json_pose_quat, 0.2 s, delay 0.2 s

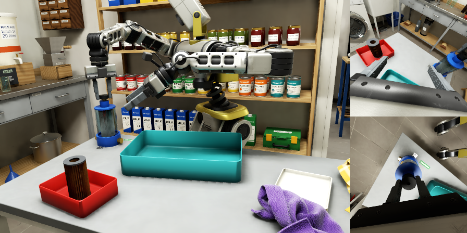R 520 44 198, 0 0 -100, -100 4 0, 37. L 495 295 217, 79 -30 -54, -35 -94 0, 109. Base. Camera 759 1150 421, -43 -86 -28, -89 46 -5
{"right": {"position": [0.520, 0.044, 0.198], "rotation": [0.000, -0.692, 0.722, 0.000], "gripper": 0.037}, "left": {"position": [0.495, 0.295, 0.217], "rotation": [0.085, 0.864, -0.157, 0.470], "gripper": 0.109}, "base": [0.000, 0.000, 0.000]}

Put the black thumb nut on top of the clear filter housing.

{"right": {"rotation": [0.000, -0.614, 0.790, 0.000], "gripper": 0.027}}
